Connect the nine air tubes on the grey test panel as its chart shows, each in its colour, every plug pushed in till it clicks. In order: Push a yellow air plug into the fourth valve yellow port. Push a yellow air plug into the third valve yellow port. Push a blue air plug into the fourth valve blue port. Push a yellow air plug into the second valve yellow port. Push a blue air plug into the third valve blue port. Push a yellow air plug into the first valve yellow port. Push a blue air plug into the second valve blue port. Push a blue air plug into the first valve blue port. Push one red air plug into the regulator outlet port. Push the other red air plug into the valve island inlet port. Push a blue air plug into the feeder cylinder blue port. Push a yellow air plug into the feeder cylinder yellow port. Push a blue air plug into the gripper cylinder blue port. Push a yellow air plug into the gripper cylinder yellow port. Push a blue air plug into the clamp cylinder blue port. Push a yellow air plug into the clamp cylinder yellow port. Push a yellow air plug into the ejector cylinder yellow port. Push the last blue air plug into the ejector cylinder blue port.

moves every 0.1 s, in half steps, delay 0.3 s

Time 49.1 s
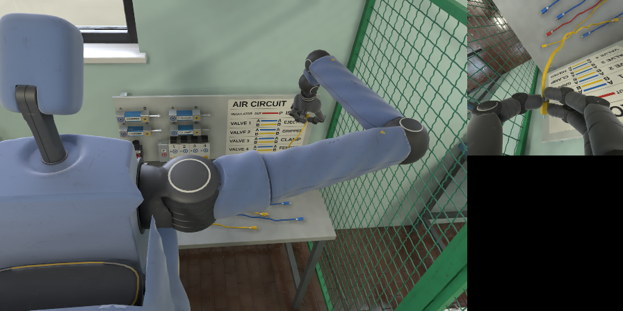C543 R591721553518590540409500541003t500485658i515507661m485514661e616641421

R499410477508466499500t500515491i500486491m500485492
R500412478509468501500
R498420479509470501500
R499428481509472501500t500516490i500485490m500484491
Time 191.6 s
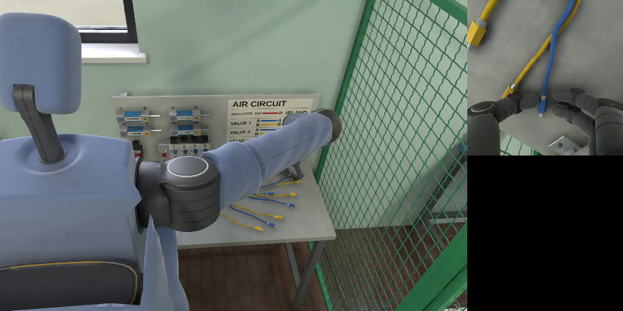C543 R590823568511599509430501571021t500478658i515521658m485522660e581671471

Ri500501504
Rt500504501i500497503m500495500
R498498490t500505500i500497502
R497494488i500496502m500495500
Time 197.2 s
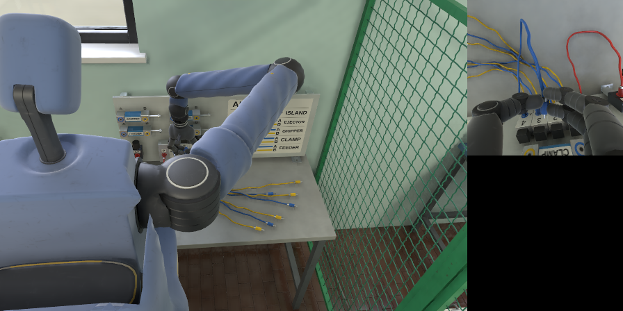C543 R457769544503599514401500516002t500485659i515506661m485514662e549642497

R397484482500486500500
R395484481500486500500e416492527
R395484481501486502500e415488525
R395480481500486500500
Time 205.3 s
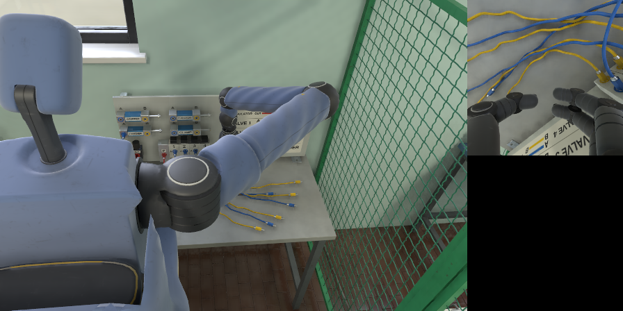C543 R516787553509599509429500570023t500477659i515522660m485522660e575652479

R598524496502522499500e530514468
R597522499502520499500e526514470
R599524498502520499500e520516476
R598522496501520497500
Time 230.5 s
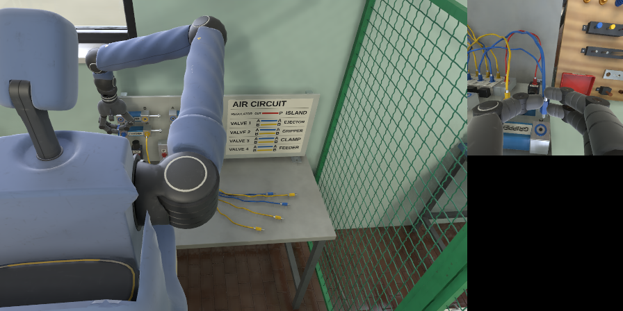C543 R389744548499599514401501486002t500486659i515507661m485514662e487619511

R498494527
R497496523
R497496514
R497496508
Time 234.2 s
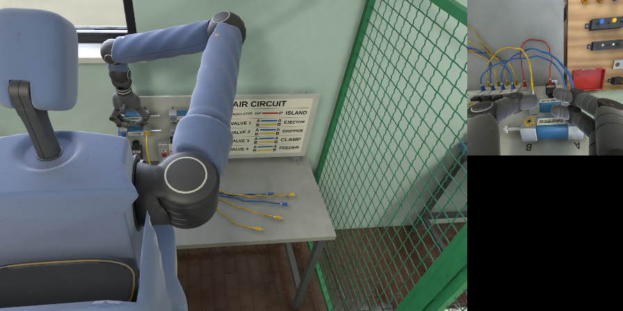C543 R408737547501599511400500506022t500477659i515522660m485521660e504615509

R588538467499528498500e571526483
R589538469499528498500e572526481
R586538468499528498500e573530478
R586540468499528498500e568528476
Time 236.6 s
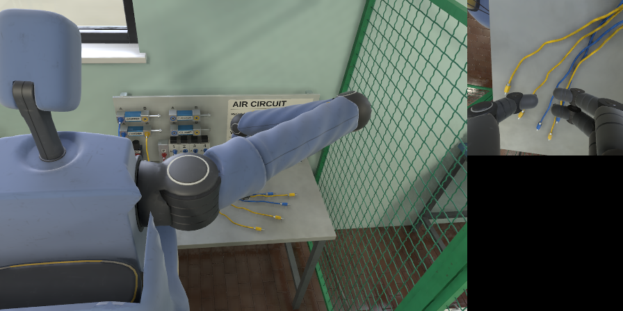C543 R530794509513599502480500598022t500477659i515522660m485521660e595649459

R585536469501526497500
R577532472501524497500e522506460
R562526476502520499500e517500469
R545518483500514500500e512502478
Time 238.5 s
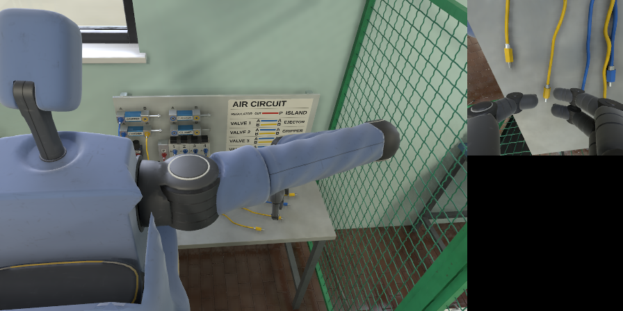C543 R566811498513599497519500598022t500477659i515522660m485521660e609655437

R498528501
R497522499
R498520496502500499500
R498518496
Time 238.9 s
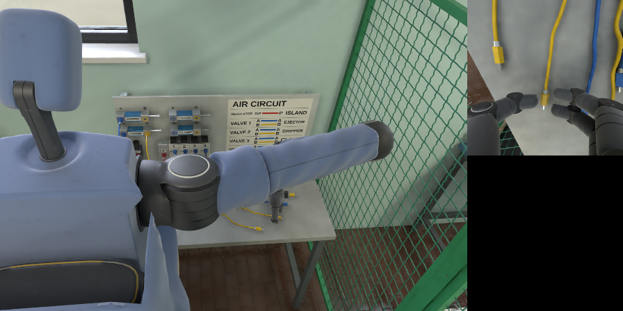C543 R567818499513599497519501598022t500477659i515522660m485521660e607658441

R499510498
R498502496
Ri500501502
Ri500501503
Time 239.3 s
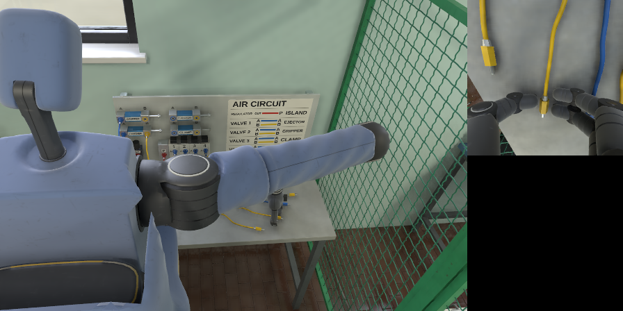C543 R567823499514599497519500598022t500477659i515521658m485521660e605660442

Rt500504500i500498502m500496500
Rt500505500i500497502
R498498494i500497502m500496501
Rt500504500i500497501m500496500
Rt500503500i500496501m500495500
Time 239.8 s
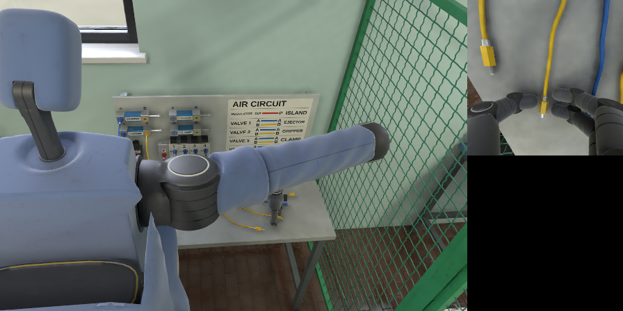C543 R567823499513599498519500598020t500478659i515521658m485521660e605660442

Rt500503500i500496501m500495500
Rt500498500i500497501m500499500
Rt500498500i500496501m500501500
Ri500496501
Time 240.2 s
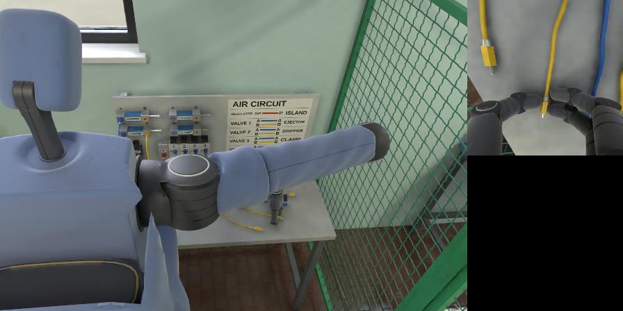C543 R567823499513599498519500598010t500483659i515517659m485515660e606660442

Ri500496501
Ri500496501
Ri500496501
R498500496i500496501
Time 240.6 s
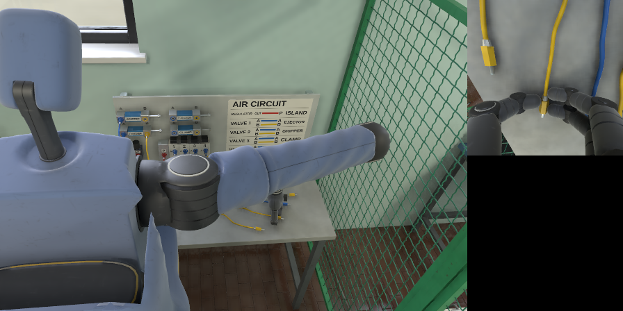C543 R567823499513599498519500598009t500482659i515512659m485515660e605660442

Ri500496501
Rt500505498i500498499m500497498
hold
Rm500497499
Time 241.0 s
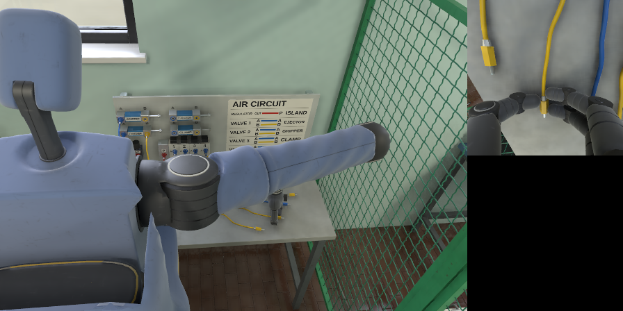C543 R567823499513599498519500598009t500481659i515509660m485516660e606660442

R498496496
R498482496
R497462497e505482496
R497438497t500504498i500497499m500497499
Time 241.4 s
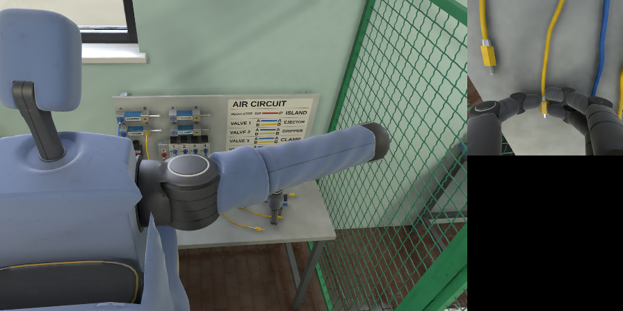C543 R567823499513599498519500598007t500482659i515509659m485515660e605660442

R497424499m500496498
R498420496t500505498i500496498
R497420499m500496498
R490422502497496499500t500506497i500495497m500495498
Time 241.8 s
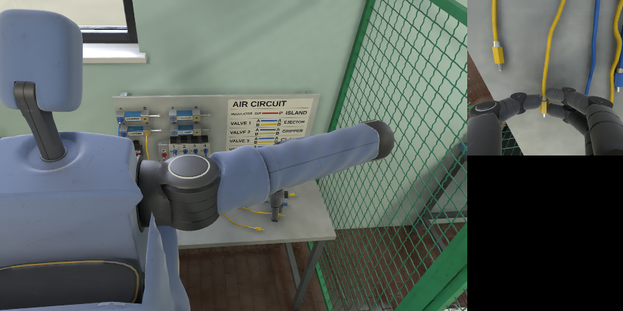C543 R567815499513599498519500598006t500483658i515509660m485514660e608656439

R479424507497492499500i500494497e503478497
R459428511499486498500t500506497e496480510
R442434516499480498500t500507496i500493496m500494497e487482527
R424446521497474499500e478488546
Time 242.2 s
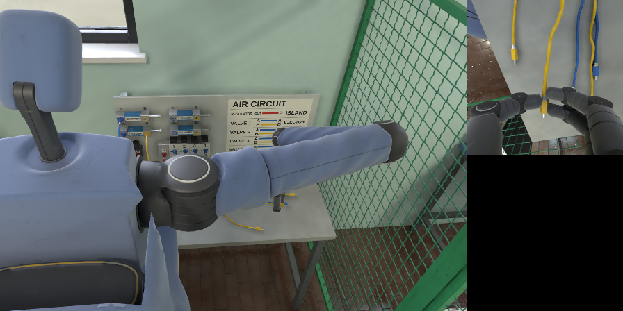C543 R566798499513599498518499598005t500484658i515510661m485514660e612651432

R409458525498468501500t500508496i500492496m500493497e467490561
R402464526498466501500e466490564
R403464527500466500500t500509496e461490566
R404468525500466500500i500491495m500492496e461488566
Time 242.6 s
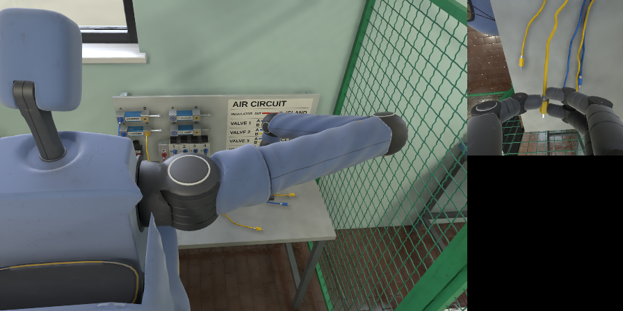C543 R554784502514599500503500600005t500484658i515509661m485514660e609647437

R403466523500464500500t500510495
R402464526500464500500i500490494m500491495
R402466526498466501500t500511494m500490495
R402466526498466501500e445486566
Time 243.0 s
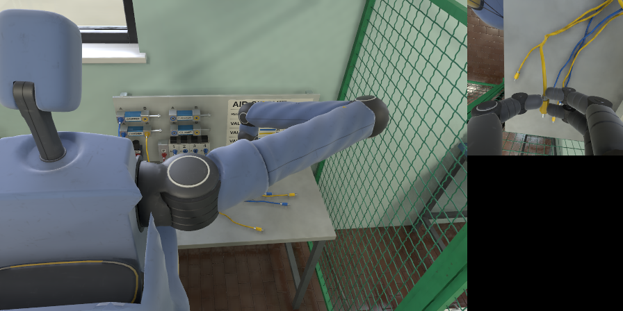C543 R533777508514599504476500597004t500485658i515509661m485514661e600644452

R402468526500464500500t500512494i500489494e444484563
R404466525500466500500e444486558
R406466524498466501500t500512493i500488493m500489494e446484553
R403464527501464502500t500513492i500487493m500488493e440482553
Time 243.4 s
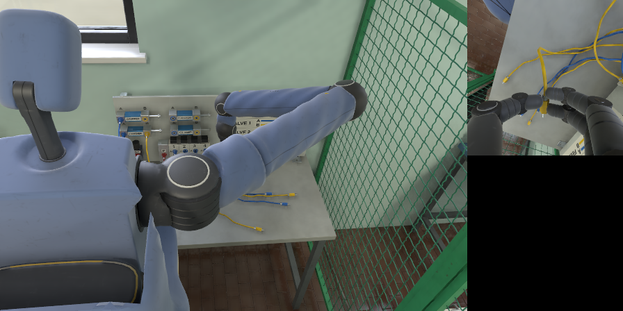C543 R511770514513599506450501587004t500485658i515509661m485514661e588641467

R404468525501466502500e440486549
R402466526501466502500e430464551
R405464527500466500500t500514491i500486492m500487493e422448552
R404464525500464500500t500514492i500487492e426462546
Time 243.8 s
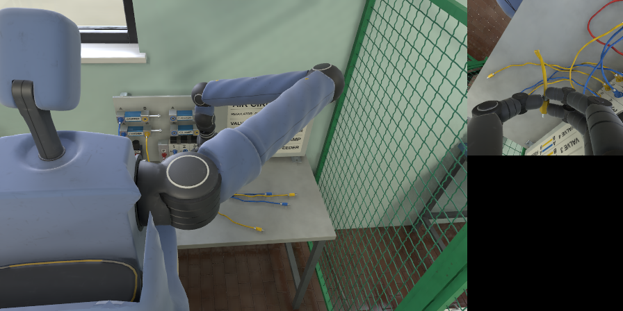C543 R489763521510599510429501570003t500485658i515509661m485514661e574636481

R402466526501464502500t500515490i500486491m500486492e434480539
R405468527499466503500t500514491i500486492m500487493e434486534
R405464527500466500500t500516490i500485491m500485492e430482534
R404466525500466500500t500517489e431482531
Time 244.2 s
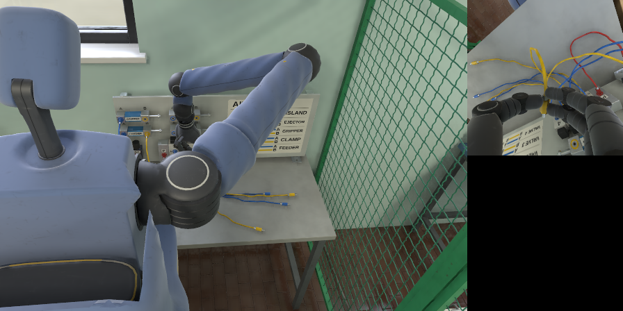C543 R468755527507599512412501548003t500485659i515509661m485514661e556627493

R404466525501466502500t500516490e429482527
R402466526501464502500t500518489i500484490m500484491
R405466527501464502500t500518488
R406468529501466502500t500519488i500483489m500483490
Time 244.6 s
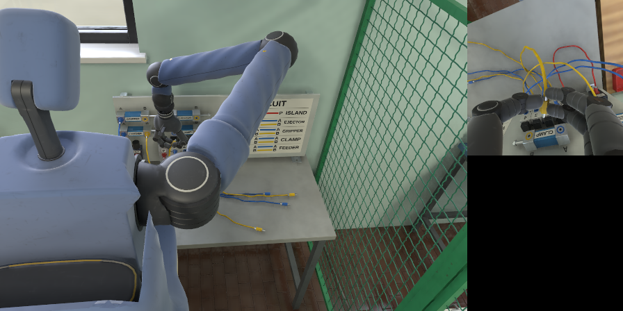C543 R446749533504599513403501523003t500485659i515509661m485513661e539622500

R413474530500470500500e428486519
R438496539500480500500
R468518548501490502500t500518489i500484490m500484491
R491520545t500518488i500483490
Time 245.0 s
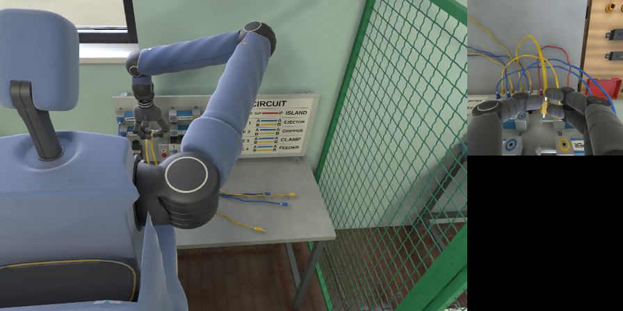C543 R425742539500599513400501496003t500485659i515508661m485513661e523619505

R498506536503500501500t500519487i500483489m500483490
R499498518
Rt500516490i500485491m500485492
Rt500514492i500487492m500487493
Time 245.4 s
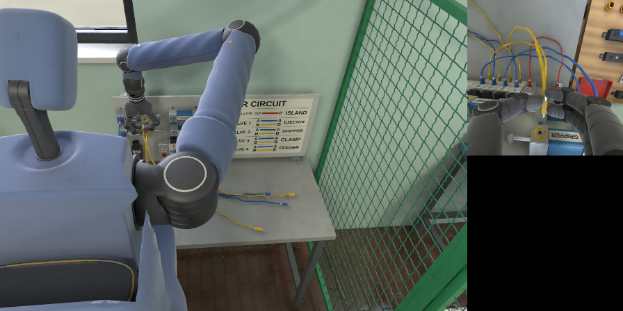C543 R416744549499599512401501486003t500486659i515508661m485513661e513620508

hold
hold
R497498514497502499500
R496496528495504498500
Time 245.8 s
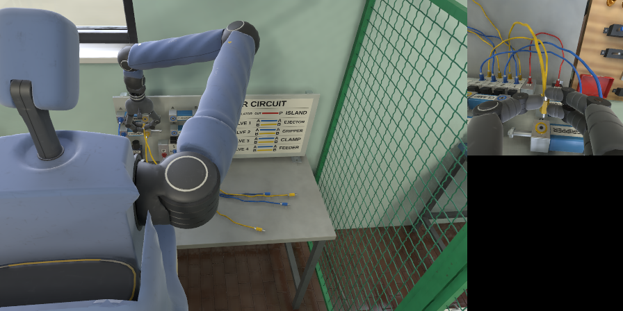C543 R416744551499599513401500486003t500485659i515508661m485513661e512620508

R494494528496502500500e478502505
R497494523496502500500
R497496519
R497496514
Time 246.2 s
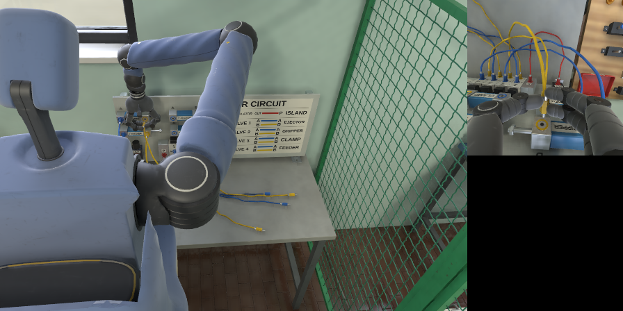C543 R415744555499599511401501487003t500485659i515509661m485513661e510621509

R499496507502500499500
Rt500515490i500486491m500486492
Rt500517489i500484490m500485491
Rt500519488i500483489m500483490
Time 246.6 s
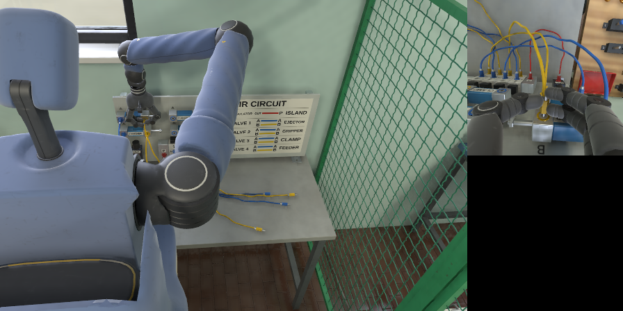C543 R415743560500600509401501488003t500485659i515509662m485513661e508620509

Rt500519487i500482488
R498498510
R496498517
R495496519
R497496523
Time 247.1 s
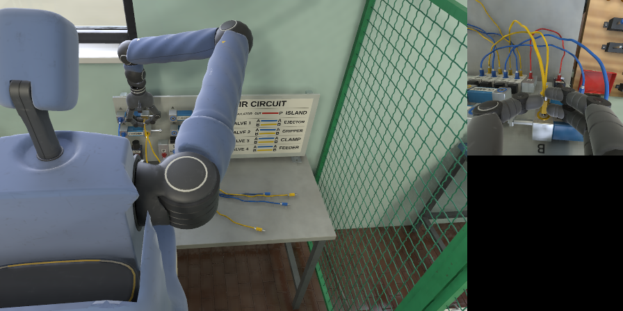C543 R415743560500600509401501488003t500486659i515508661m485513661e507620509

hold
hold
R498496505i500483489
R499496498t500513491i500490492m500489493
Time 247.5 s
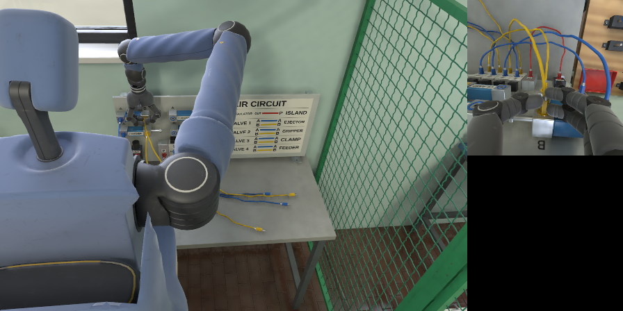C543 R415744562500600509401501488003t500485659i515508661m485513661e506621509

R498496496t500501497i500503497m500500497
Rt500492500i500512499m500508499
Rt500491501i500513499m500509500
Rt500491501i500510500m500509501
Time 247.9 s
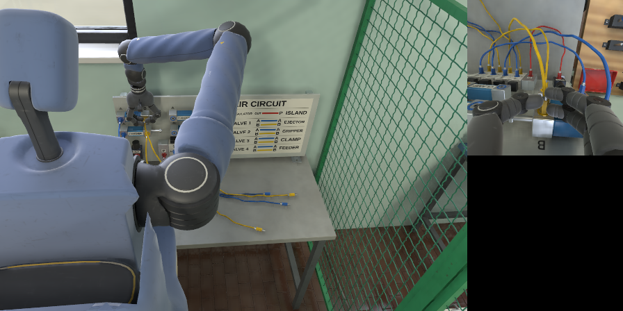C543 R415744562500600510401501488003t500485659i515509661m485513661e506621509

Rt500497500i500504500m500507500
Rm500502500
Rm500499500
hold
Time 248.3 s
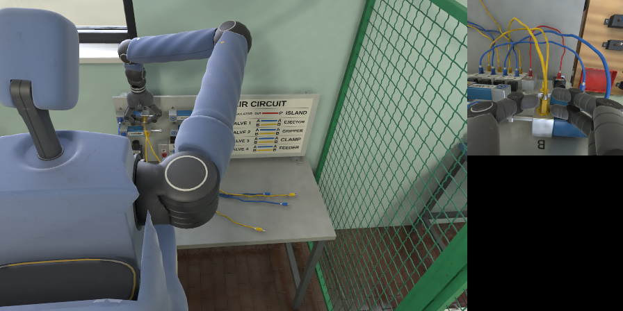C543 R415743562500600510401501488021t500477659i515521660m485521660e506621509

hold
R500498496
hold
hold
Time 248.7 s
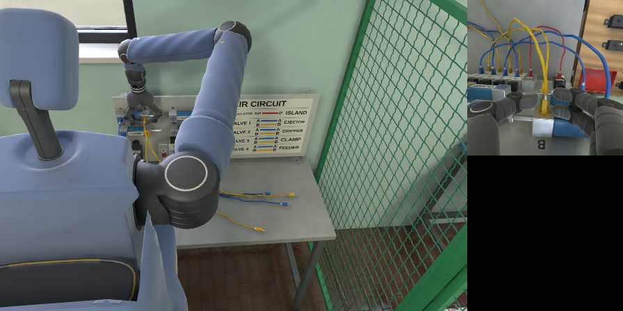C543 R415743562500600510401501488023t500476658i515522660m485522660e507621509

hold
R497482488
R502464478
R511454469500504500500e522472491
R524456464500508500500
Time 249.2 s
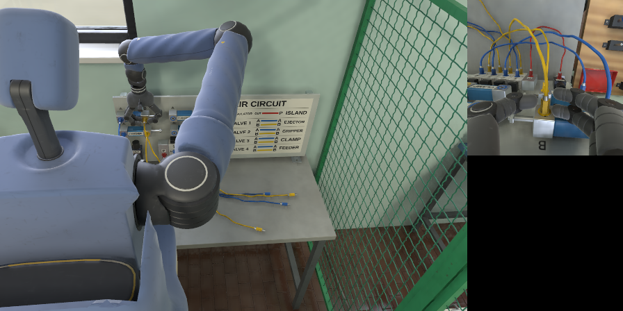C543 R415743562500600510401501488023t500477658i515522660m485522660e507621509

R553476467500514500500
R579502471500522500500
R591522473498528501500e577520481
R591536475499528498500e572524481
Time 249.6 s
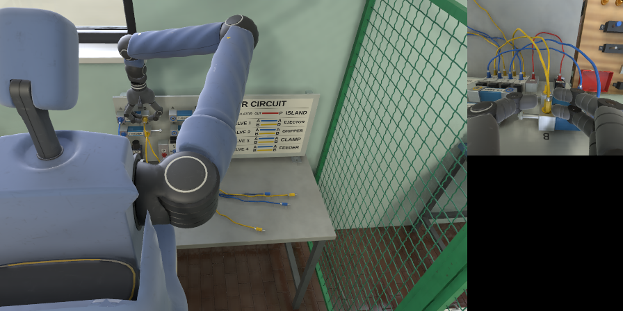C543 R418735556500599510400501491023t500477658i515522660m485522660e513615507

R589542474499528498500e568530480
R589544474500528500500e572532476
R588546472500528500500
R589544474502528499500
